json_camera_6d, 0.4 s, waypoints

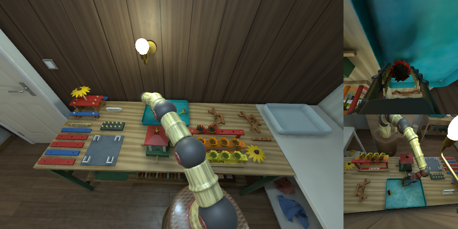R -40 25 1148, 57 55 61, 1 -75 66, 56. Base. Camera 926, 0 -67 -75
{"arm": {"position": [-0.040, 0.025, 1.148], "rotation": [-0.824, 0.368, 0.431, 0.012, -0.749, 0.663], "gripper": 0.056}, "base": [0.000, 0.000, 0.000]}

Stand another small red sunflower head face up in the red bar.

{"arm": {"position": [0.008, -0.007, 1.093], "rotation": [-0.916, 0.253, 0.311, 0.018, -0.750, 0.662], "gripper": 0.051}, "base": [0.000, 0.000, 0.000]}
